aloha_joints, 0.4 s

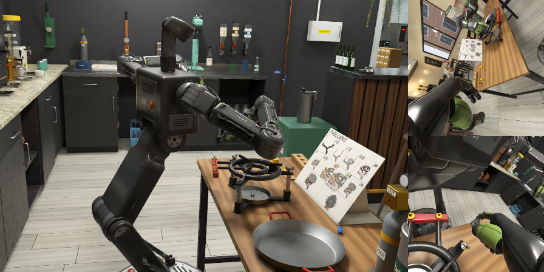R joints 50 53 -51 125 104 -82 -47, 298 -130 202, -4 1 -100, -36 93 2, 0, tips 39 83 94, 29 116 119, 5 40 79, -12 39 83, -27 42 84. L joints 44 99 -41 99 138 -65 -95, 404 429 311, 42 -3 -91, -14 98 -10, 26, tips 16 -26 125, 24 -67 125, 6 -67 125, -10 -40 66, -21 -39 60. Torso joints 456. Base. Camera -682 -1525 734, 48 83 -28, 87 -49 5
[0.765, 1.728, -0.717, 1.725, 2.412, -1.126, -1.663, 0.27, 0.016, -0.026, 0.125, 0.024, -0.067, 0.125, 0.006, -0.067, 0.125, -0.010, -0.040, 0.066, -0.021, -0.039, 0.060, 0.877, 0.923, -0.889, 2.178, 1.807, -1.439, -0.813, 0.00, 0.039, 0.083, 0.094, 0.029, 0.116, 0.119, 0.005, 0.040, 0.079, -0.012, 0.039, 0.083, -0.027, 0.042, 0.084, 0.456, 0.000, 0.000, 0.000]

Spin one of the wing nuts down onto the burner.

[0.765, 1.728, -0.717, 1.726, 2.412, -1.126, -1.663, 0.27, 0.015, -0.025, 0.124, 0.024, -0.068, 0.125, 0.006, -0.068, 0.126, -0.010, -0.041, 0.065, -0.021, -0.039, 0.060, 0.874, 0.935, -0.884, 2.184, 1.803, -1.434, -0.813, 0.00, 0.034, 0.078, 0.094, 0.029, 0.110, 0.122, 0.005, 0.040, 0.065, -0.010, 0.038, 0.058, -0.022, 0.037, 0.055, 0.456, 0.000, 0.000, 0.000]
